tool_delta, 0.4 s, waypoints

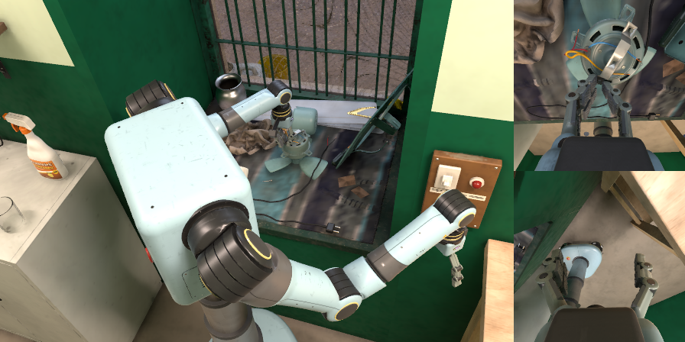R 324 1094 637, 0 100 0, 43 0 -90, 104. L -45 1208 1237, 1 100 0, 92 -1 -40, 10. Camera 1342, -9 73 67, 99 12 0

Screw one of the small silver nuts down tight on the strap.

R500500500 L500499499500500511506
